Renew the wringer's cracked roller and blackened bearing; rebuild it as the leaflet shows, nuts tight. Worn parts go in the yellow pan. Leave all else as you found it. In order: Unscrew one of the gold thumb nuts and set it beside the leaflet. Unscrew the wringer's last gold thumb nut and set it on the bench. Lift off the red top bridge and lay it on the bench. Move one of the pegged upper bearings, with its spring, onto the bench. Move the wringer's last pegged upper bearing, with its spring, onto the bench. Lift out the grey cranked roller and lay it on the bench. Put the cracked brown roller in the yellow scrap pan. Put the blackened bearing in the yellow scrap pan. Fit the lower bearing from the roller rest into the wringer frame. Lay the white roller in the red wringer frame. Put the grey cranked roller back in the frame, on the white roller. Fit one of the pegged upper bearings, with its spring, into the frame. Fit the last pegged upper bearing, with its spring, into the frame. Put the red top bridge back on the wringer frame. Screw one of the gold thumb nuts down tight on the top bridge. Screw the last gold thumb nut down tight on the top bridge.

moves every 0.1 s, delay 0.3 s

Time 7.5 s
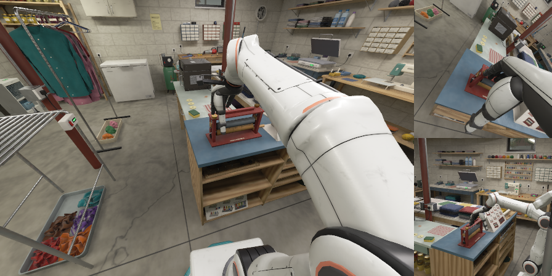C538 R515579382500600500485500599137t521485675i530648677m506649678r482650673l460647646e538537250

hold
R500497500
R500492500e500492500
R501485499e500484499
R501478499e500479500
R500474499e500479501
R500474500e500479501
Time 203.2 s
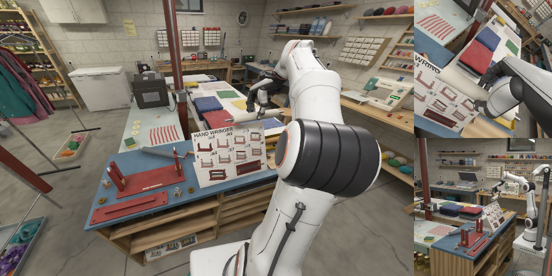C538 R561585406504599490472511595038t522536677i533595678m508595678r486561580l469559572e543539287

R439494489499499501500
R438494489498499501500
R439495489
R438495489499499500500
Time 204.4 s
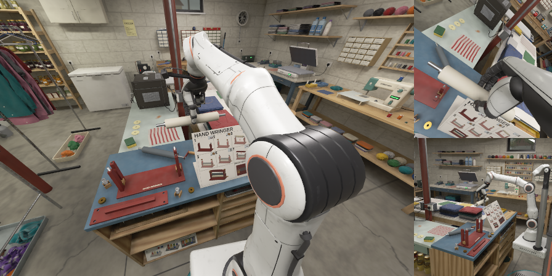C538 R483584393506599485471516594038t522536677i533595678m508595678r486561580l469559572e531537279

hold
hold
hold
hold
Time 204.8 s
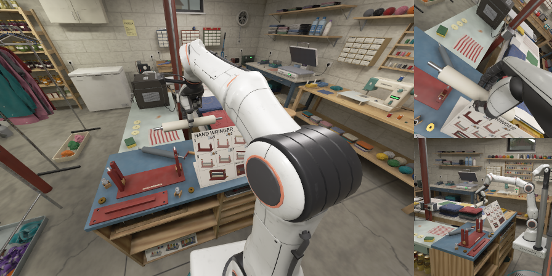C538 R482588393505599484470517594038t522536677i533595678m508595678r486561580l469559572e530537279

R502497498
R503497498t502540486
hold
R502496499
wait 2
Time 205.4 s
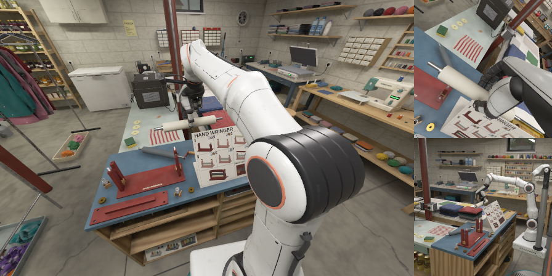C538 R482588393505599484470517594038t521536676i533595678m508595678r486561580l469559572e530537279

B500502500
B498510500
B494521500
B491534500
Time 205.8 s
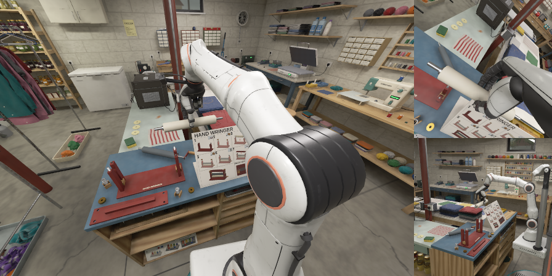C538 R482588393505599484470517594038t521536676i533595678m508595678r486561580l469559572e530537279

B488544500
B486552500
B485557500
B485559500
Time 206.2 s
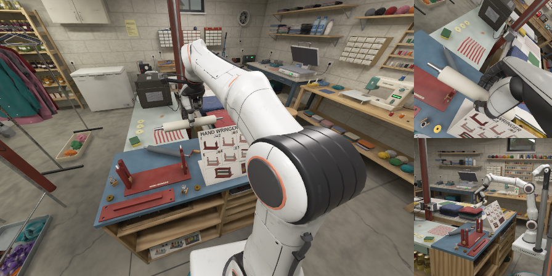C538 R482588393505599484470517594038t521536676i533595678m508595678r486561580l469559572e532537279

B485558500
B486555500
B487549500
B489540500
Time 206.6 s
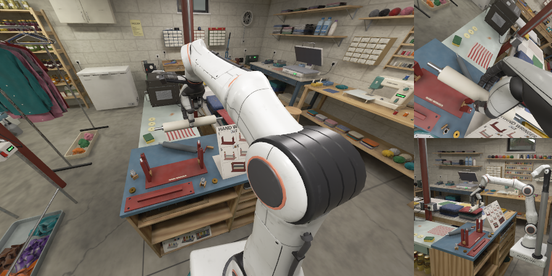C538 R482588393505599484470517594038t521536676i533595678m508595678r486561580l469559572e534537280

B492529500
R503497500 B496517500
hold
hold
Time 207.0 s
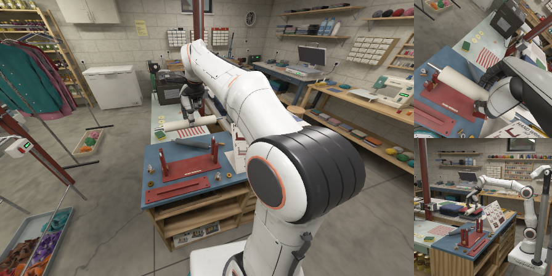C538 R483588393506599484470517594038t521536676i533595678m508595678r486561580l469559572e533537280

hold
hold
hold
hold
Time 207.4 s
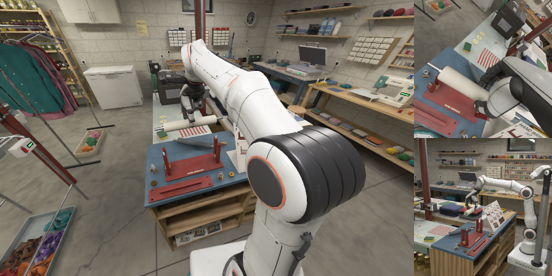C538 R483588393505599484470517594038t521536676i533595678m508595678r486561580l469559572e530537279

hold
R501511499
R500526499
R499540499
R499544499500501500500
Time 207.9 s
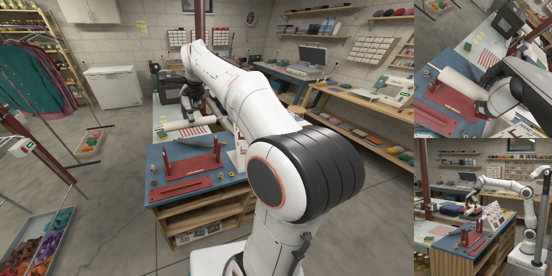C538 R482588393505599484470517594038t521536676i533595678m508595678r486561580l469559572e530537279

R499540499
R500530499
R501514498
R501502498
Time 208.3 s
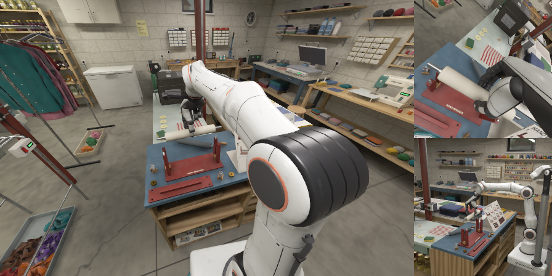C538 R482604393505598483470518594038t521536676i533595678m508595678r486561580l469559572e531537278

R501496499
hold
hold
hold
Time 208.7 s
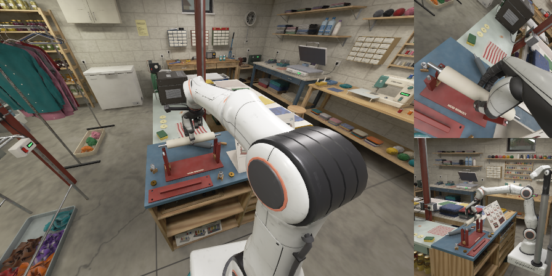C538 R481614393505598483470517594038t521536676i533595678m508595678r486561580l469559572e530537278

R501506499
R501516499
R501523499
R501525499
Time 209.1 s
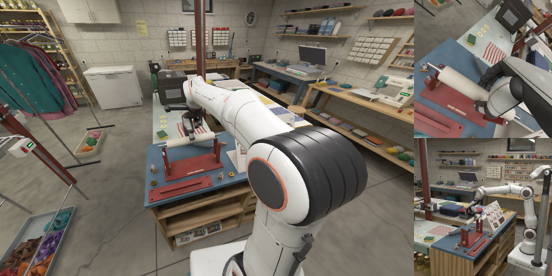C538 R481614393505599484470517594038t521536676i533595678m508595678r486561580l469559572e530537278

R501527499
R501526499
R501521499
R501517498
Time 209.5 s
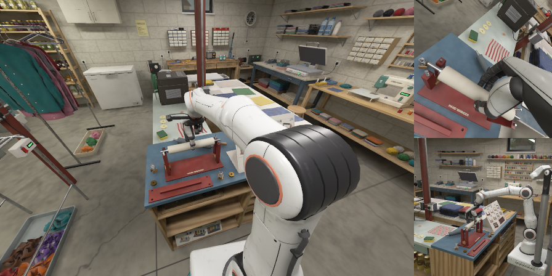C538 R481625393506598483470518594038t521536676i533595678m508595678r486561580l469559572e530537280

R501517498t504540486
R501520499
R501524499
R501527499
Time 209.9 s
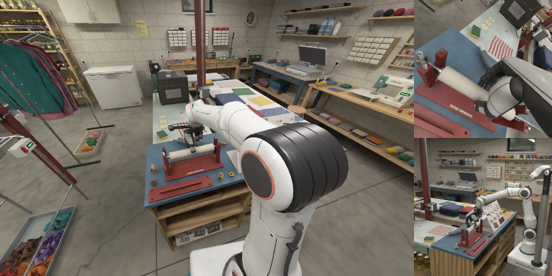C538 R481636393505598483470518594038t521536676i533595678m508595678r486561580l469559572e529538282

R501523499
R501517499
R501507499
hold
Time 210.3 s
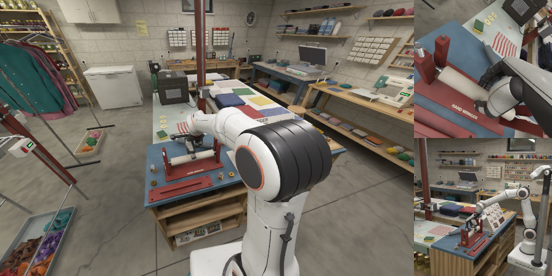C538 R481648393506598483470518594038t521536676i533595678m508595678r486561580l469559572e528539285

hold
R501500499t503531491i499484496m500485495
Rt501511498i500495499m500495499
Rt500499500i500501500m500501500
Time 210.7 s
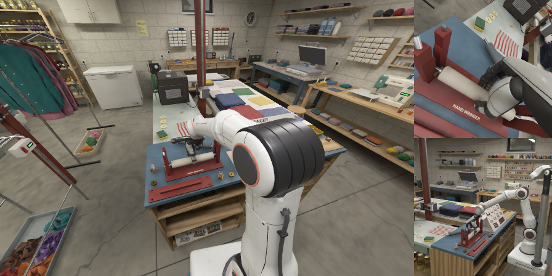C538 R481652393505599484470517594038t521536677i533595678m508595678r486561580l469559572e527539287

Ri499501500
Rt500499500i499502500m500502500
Rt500499500i500502500m500502500
Rt500495500i500506500m500505500r500499502l500499502
Rt500491500i501509500m500509500r500500505l501497504
Rt500494500i500506500m500507500r500499506l501498507
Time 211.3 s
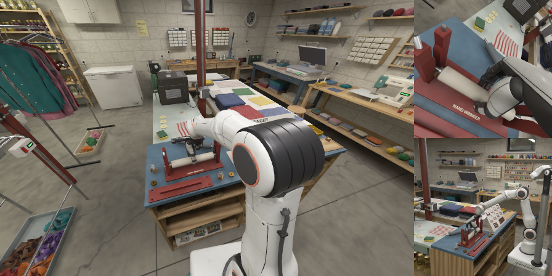C538 R481652393505599484470517594043t521533677i533597678m508597678r486561580l469559572e527539287

Rt500498500i500503500r500499504l501499504
Rr500496506l500500502
Rr500497505l500500502
Rr500498505
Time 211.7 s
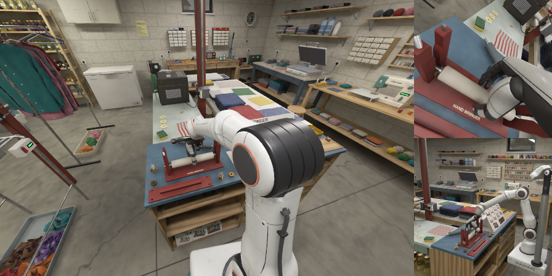C538 R481652393505598484470517594059t521526677i533605678m509606678r486560585l469556577e527539287

Rr500500503l501500502
Rr500501502l501500502
Rl500500502
Rr500500501l500500502
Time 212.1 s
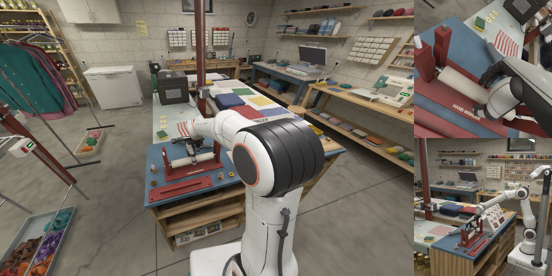C538 R481652393505598484470517594059t521526677i533606678m509606678r486557591l469556580e527539287

Rl500500502
hold
R500499499l501499501
hold
R500499500
hold
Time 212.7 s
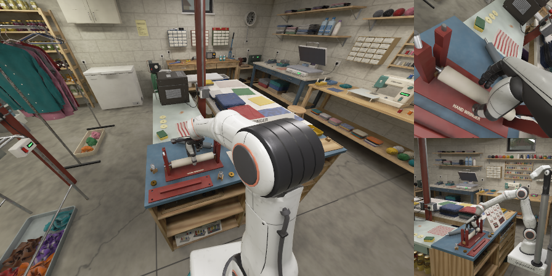C538 R481652393505598484470517594059t521526677i533606678m509606678r486557594l469556584e527539287

hold
hold
R501482499
R501465500500501500500
R501459503503504501500
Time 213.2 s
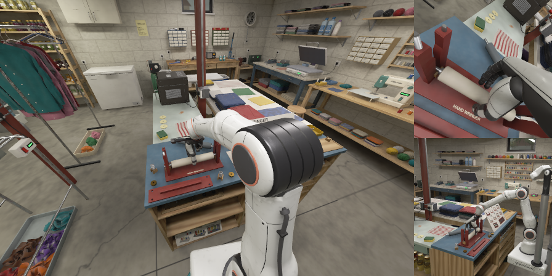C538 R481652393505598484470517594059t521526677i533606678m509606678r486557594l470555584e527539288

R501467508505508501500t500498500i500502500m500502500
R502484522507511501500t501497500i500503500m500503500
R502502536508513501500
R502513546510515501500t500499500
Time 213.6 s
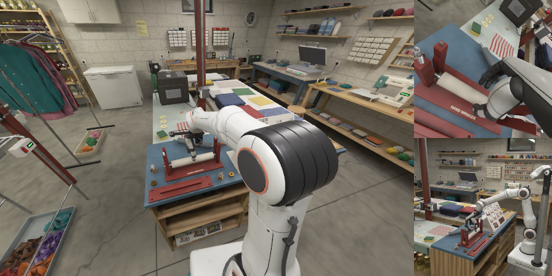C538 R481641394504599485473515595059t521526677i533606678m509606678r486557594l470555585e528538283

R502515551512517500500
R501516552513517499500
R500516551513516499500
R500515548513516499500
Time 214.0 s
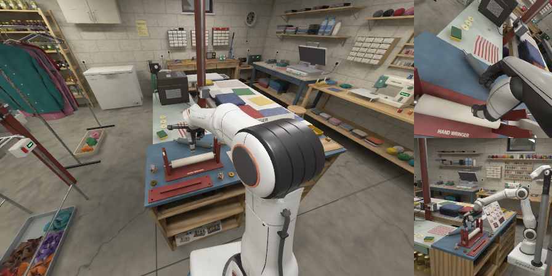C538 R482639409501600497492503600064t521524677i533609678m509609678r486557594l470555584e526540289

R501513542512514498500
R501509530509510498500
R501504514
hold
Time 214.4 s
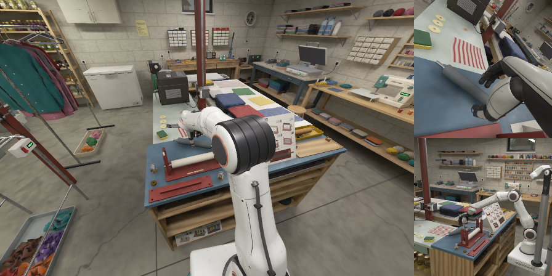C538 R482646433503599513518487598064t521524677i533609678m509609678r486557594l470555584e518547304

hold
hold
R500515500501500500500
R500529501
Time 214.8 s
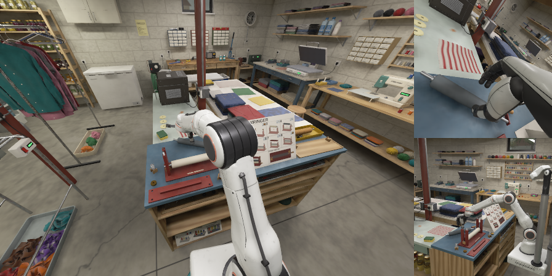C538 R482648441506598520526479594064t521524677i533609678m509609678r486557594l470555584e515551310

R501531500501500500500
R501522499
R501510499
R501502499
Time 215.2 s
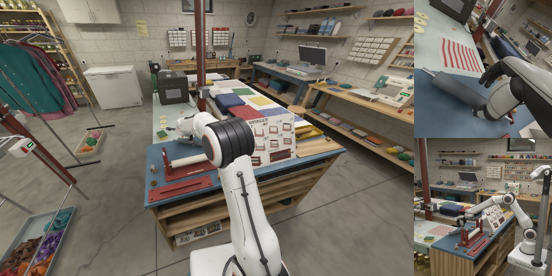C538 R482655442506598521526478594064t521524677i533609678m509609678r486557594l470555584e513553312

hold
R501499499t500504500i500497500m500497500
Rt500506500i500495500m500495500
Ri500495500m500495500
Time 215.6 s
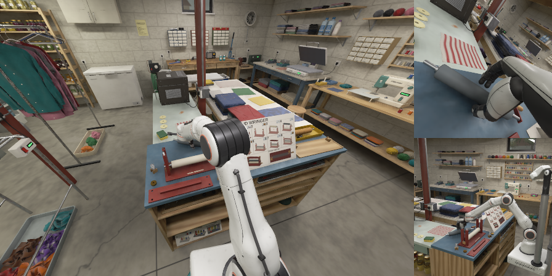C538 R482661442506597522526478594064t521524677i533609678m509609678r486557594l470555584e513555314

Rt500505500i500495500m500495500
Rt500504500i500495500m500495500
Rt500504500i500494500m500495500
Rt500505500i500494500m500495500
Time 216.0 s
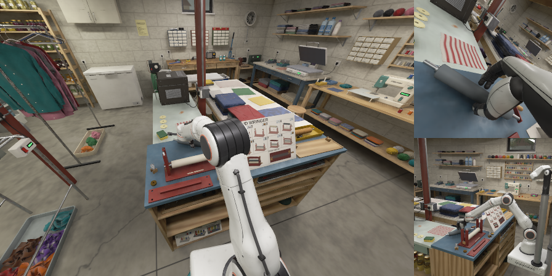C538 R482661442506597522526478594054t521529677i533604678m509604678r486557594l470555584e513555314

Rt500505500i500494500m500495500
Rt500500499i500494500m500495500
Rt500502500i500498500m501500500
Rt501517496i499492497m500494497r500501498l500501498
